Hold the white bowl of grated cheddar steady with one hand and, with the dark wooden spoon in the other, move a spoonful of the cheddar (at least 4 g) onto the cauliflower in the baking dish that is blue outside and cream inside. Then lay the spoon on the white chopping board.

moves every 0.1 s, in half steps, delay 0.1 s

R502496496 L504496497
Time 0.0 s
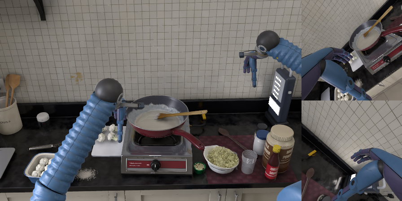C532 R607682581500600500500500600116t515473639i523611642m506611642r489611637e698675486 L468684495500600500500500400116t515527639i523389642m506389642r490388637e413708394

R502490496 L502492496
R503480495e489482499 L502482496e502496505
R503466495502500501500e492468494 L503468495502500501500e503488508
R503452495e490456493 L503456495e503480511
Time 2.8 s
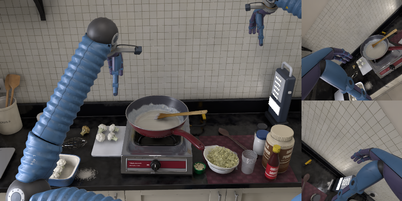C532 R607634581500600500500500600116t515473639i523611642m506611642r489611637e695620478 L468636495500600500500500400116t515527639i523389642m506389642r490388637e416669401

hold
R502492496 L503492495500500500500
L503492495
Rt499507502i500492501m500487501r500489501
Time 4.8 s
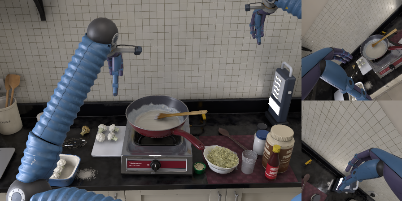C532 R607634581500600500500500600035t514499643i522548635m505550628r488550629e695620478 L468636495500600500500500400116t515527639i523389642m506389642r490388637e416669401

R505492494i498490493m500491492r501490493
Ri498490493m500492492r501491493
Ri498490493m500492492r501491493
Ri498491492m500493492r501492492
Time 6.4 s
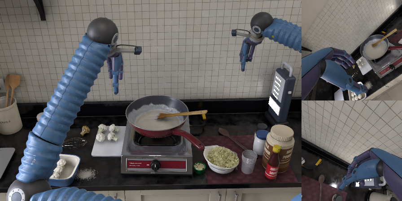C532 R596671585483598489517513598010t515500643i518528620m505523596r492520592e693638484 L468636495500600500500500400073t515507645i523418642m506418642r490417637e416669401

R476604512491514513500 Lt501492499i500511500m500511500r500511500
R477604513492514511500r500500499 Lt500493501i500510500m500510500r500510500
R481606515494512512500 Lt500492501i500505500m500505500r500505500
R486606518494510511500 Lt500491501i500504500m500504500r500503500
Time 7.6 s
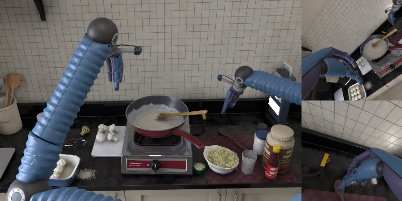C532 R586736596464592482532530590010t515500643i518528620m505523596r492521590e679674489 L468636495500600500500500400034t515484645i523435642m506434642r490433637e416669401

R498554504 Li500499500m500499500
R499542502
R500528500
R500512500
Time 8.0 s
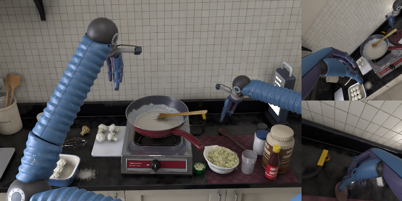C532 R585748598464592482532530590010t515500643i518528620m505523596r492521590e676681489 L468636495500600500500500400034t515483645i523434642m506434642r490433637e417669401

R501504498
hold
hold
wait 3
L505492496
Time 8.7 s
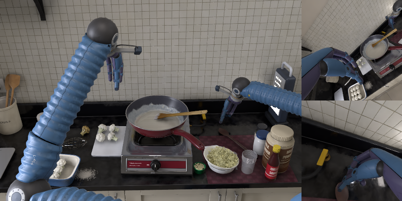C532 R585749598464592482532530590010t515500643i518528620m505523596r492521590e675682489 L468636495500600500500500400034t515483645i523434642m506434642r490433637e417669401

L507492495
hold
L504494497
hold
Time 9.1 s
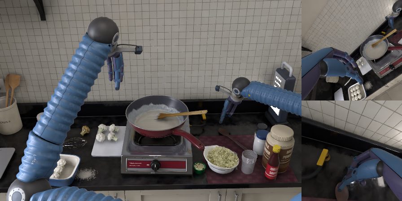C532 R585749598464592482532530590010t515500643i518528620m505523596r492521590e675682489 L468636495500600500500500400034t515483645i523434642m506434642r490433637e417669402

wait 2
L505498498
L513502505498504499500
L526508516498510499500e507502517
L539514529496514498500e509502525
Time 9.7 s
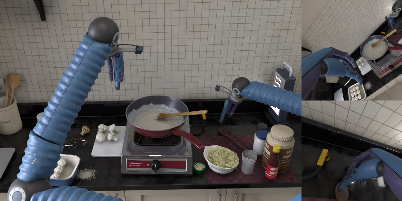C532 R585749598464592482532530590010t515500643i518528620m505523596r492521590e675682489 L469636495500600500499500400034t515483645i523434642m506434642r490433637e417669403

L552520538497518496500e510502528
L565528545496522495500e515504537
L578534550496528495500e521500547
L593538555494532495500e524498553
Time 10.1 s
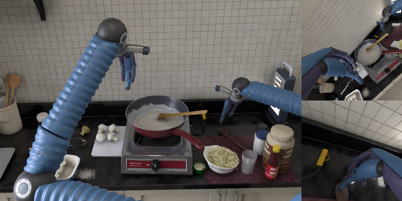C532 R585749598464592482532530590010t515500643i518528620m505523596r492521590e675682489 L479641503502600497486497401034t515483645i523434642m506434642r490433637e420669409

L605542557495534493500e529492558
L617548557495534493500e534496565
L629550556495536493500e538492570
L636554555493538492500e543484572
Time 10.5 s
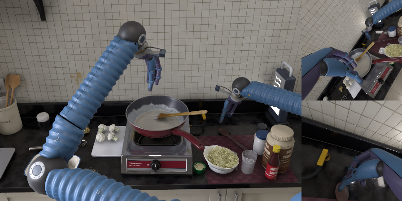C532 R584749598464592482532530590010t515500643i518528620m505523596r492521590e675682488 L500651515505599491463493407034t515483645i523434642m506434642r490433637e426667422

Re481500501 L642554552495538493500e548476572
L644554544495536493500e551468572
Re481508501 L643564536495534493500e554468569
Re484508501 L641564533494532495500e559466569
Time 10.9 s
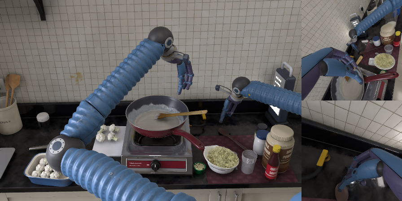C532 R585749598464592482532530590010t515500643i518528620m505523596r492521590e675681489 L529663526505599484439491422034t515483645i523434642m506434642r490433637e436661437

L635564527496528495500e562462566
L625566525497526496500e562456559
L615566522497522496500e565452557
L603564520498518499500e567452553
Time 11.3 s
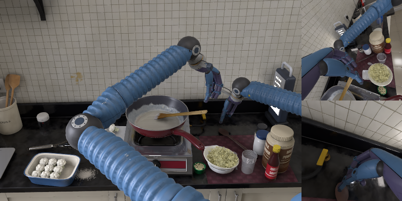C532 R585749598464592482532530590010t515500643i518528620m505523596r492521590e675682489 L557678533504598478423489437034t515483645i523434642m506434642r490433637e448652451

L587564519499516502500e565450545
L572560517501514503500e563450540
L558556519503510504500e559452533
L547550518503506504500e559456531
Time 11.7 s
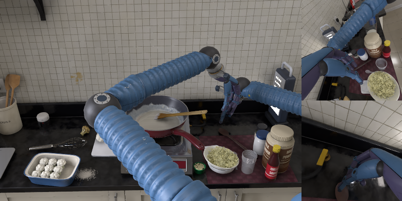C532 R585749598464592482532530590010t515500643i518528620m505523596r492521590e675682489 L576692538500597476416487448034t515483645i523434642m506434642r490433637e462640460

L535544519504504505500e551458522
L527538518505504503500e550464521
L516532517505504503500e543472518
L510524516504502505500e539476516
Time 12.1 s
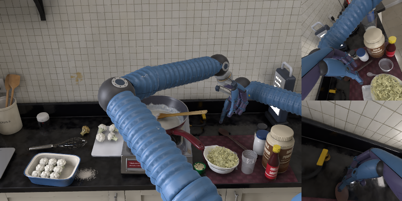C532 R585749598464592482532530590010t515500643i518528620m505523596r492521590e675682489 L583701542496597478414486451034t515483645i523434642m506434642r490433637e472630465

L507516513504500505500e532480512
L504512509e524490510
L504506505504500502500e518498509
Le512500506
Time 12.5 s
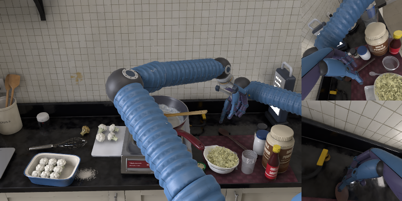C532 R585749598464592482532530590010t515500643i518528620m505523596r492521590e675681489 L584707546493598481414485451034t515483645i523434642m506434642r490433637e478624466

hold
hold
hold
L504510500
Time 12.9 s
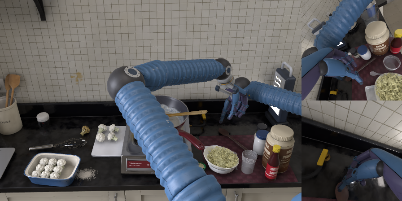C532 R585749598464592482532530590010t515500643i518528620m505523596r492521590e675682489 L584708546493598482414485451034t515483645i523434642m506434642r490433637e479623466

L507528504
L511554508
L514574512e525544529
L518586514e533548533
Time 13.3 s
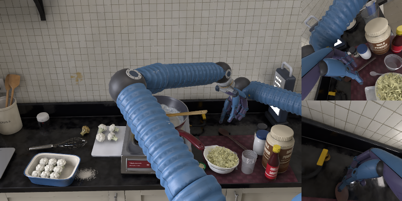C532 R585749598464592482532530590010t515500643i518528620m505523596r492521590e675682489 L585712547493598482414485451034t515483645i523434642m506434642r490433637e480627468

R504496497 L519588515e536554535
R507502499501500503500 L525582517502500501500
R509510500 L531572518
R509518500 L535558520
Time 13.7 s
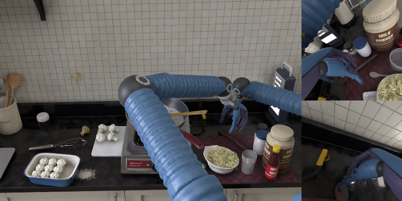C532 R585749598464592482532530590010t515500643i518528620m505523596r492521590e675682489 L588731551493598481414484452034t515483645i523434642m506434642r490433637e486636474

R505524498 L539550520e550548530
R504526497 L535542519e549542528
R503522499 L529538513e540542523
R503514499 L517534507e527538517
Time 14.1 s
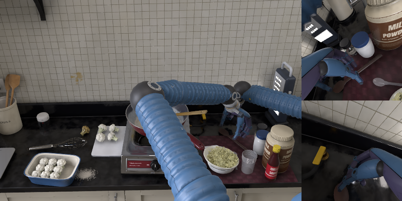C532 R586755598463591482532530590010t515500643i518528620m505523596r492521590e675685488 L596745556492598481414484452034t515483645i523434642m506434642r490433637e495644480

R500510496 L510532503e520530510
R500508496 L504528500
R501506498 L503524499
R501504498t500504501 L501518498
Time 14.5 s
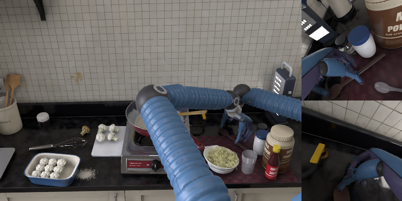C532 R586758599463591483532530590010t515500643i518528620m505523596r492521590e674687488 L599753558492598482414484451034t515483645i523434642m506434642r490433637e498648481

R501506498t500506501 L502510496
R501504498t500509501 L504502497
R501504498t500512501i499495494
Rt500514502
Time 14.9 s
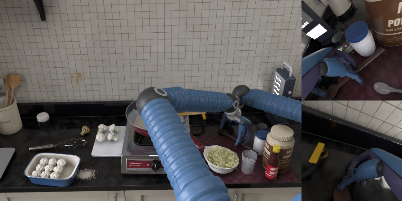C532 R586760599463591482532530590010t515500643i518528620m505523596r492521590e674687488 L599756558492598482414484451034t515483645i523434642m506434642r490433637e499651482

Rt499515501
Rt499515501 L501498498
Ri499494493
hold
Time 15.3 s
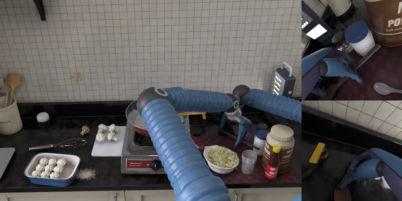C532 R585760599463591482532531590008t515504643i518530621m505524595r492521590e673687488 L599756558492598482414484451034t515483645i523434642m506434642r490433637e499651482

Rt499512501
Rt499511501i499493492
Rt499509501 L500498500
Rt499508501
Rt499507501
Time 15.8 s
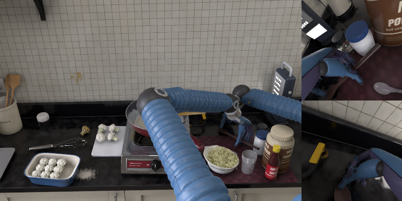C532 R585760599463591482531531590008t515504643i519530621m505524595r492521590e673687488 L599756558492598482414484451034t515483645i523434642m506434642r490433637e499651482

Rt499507501
Rt499507501i499493492
Rt500507501
Lt500497500i500503500m500503500r500503500
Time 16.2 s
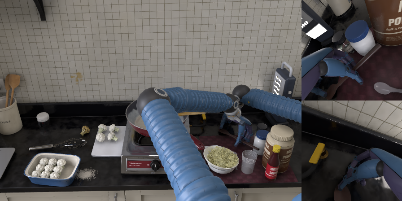C532 R586760599463591482532531590009t515503643i519530620m505524595r492521590e673687488 L599756558492598482414484451034t515483645i523434642m506434642r490433637e499651482

Lt500496500i500504500m500505500r500505500
Lt500496500i500504500r500505500
Lt500495500i500504500m500505500r500505500
Rt499508501 Lt500496500i500504500m500505500r500505500
